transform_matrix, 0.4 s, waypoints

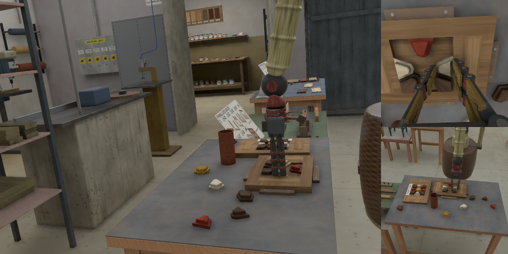R 441 32 44, -1 0 -100, -11 99 0, 36. Base. Camera 171 1156 469, 45 -86 -22, -89 -44 -11
matrix: -0.994 -0.112 -0.005 0.441 -0.112 0.994 -0.001 0.032 0.005 0.000 -1.000 0.044; gripper: 0.036
base: 0.000 0.000 0.000

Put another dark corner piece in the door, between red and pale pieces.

matrix: -0.993 -0.120 -0.006 0.440 -0.120 0.993 -0.002 0.033 0.007 -0.001 -1.000 0.059
